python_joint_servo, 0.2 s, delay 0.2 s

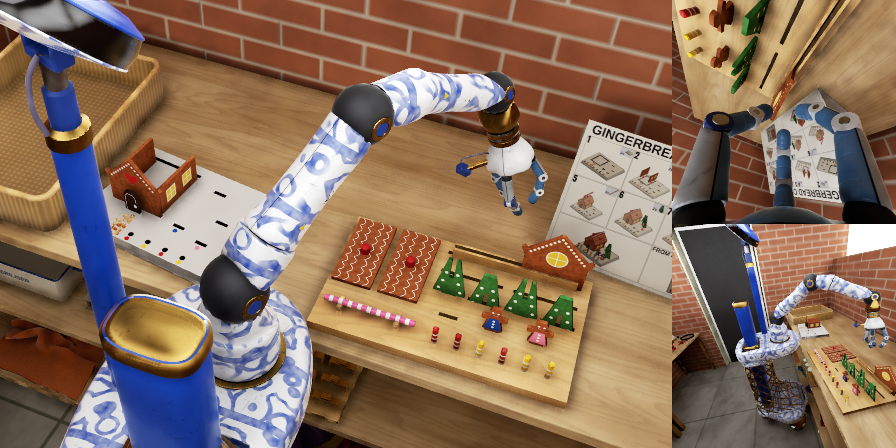R joints 29 43 -2 71 -21 57 -20, 547 -374 1027, -1 -36 -93, 100 0 -1, 30, tips 0 -23 146, 20 12 146, -20 11 146. Torso joints 576. Base. Camera -738 -435 2216, 66 22 -72, 35 -94 3
arm.servo_j([0.502, 0.745, -0.037, 1.242, -0.360, 1.001, -0.356])
arm.gripper.move(0.030)
arm.move_thumb(0.000, -0.023, 0.146)
arm.move_index(0.020, 0.012, 0.146)
arm.move_middle(-0.020, 0.011, 0.146)
torso.move(0.576)
base.move(0.000, 0.000, 0.000)

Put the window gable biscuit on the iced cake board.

arm.servo_j([0.621, 0.967, -0.026, 0.890, -0.335, 1.060, -0.511])
